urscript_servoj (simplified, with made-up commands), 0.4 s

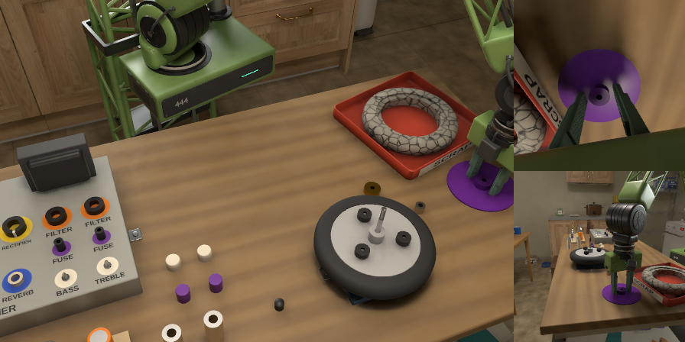R joints -19 40 103 0 37 111, 809 252 7, 0 0 -100, 100 -5 0, 44. Torso joints 567. Base. Camera 1106 -507 769, -55 40 -73, 58 81 0
servoj([-0.3244, 0.6932, 1.8043, -0.0003, 0.6451, 1.9409])
rq_move(146)
set_torso([0.567])
set_base([0.000, 0.000, 0.0000])

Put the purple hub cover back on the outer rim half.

rq_move(246)
set_base([0.000, 0.000, -0.0003])
